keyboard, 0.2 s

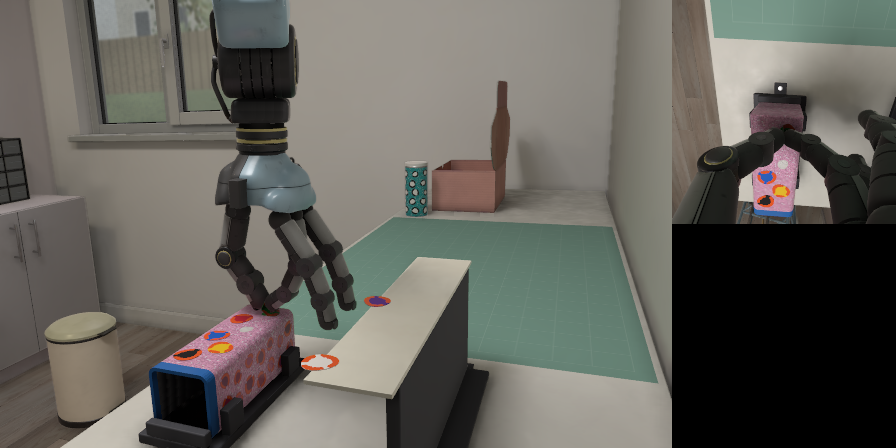R -94 232 665, -3 100 2, 93 4 -38, 0, tips 0 -11 175, 30 94 176, 0 8 177, -30 94 176. Camera 341, -1 22 98, 100 4 0

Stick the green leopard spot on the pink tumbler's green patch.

> d1 f4 i2 j3
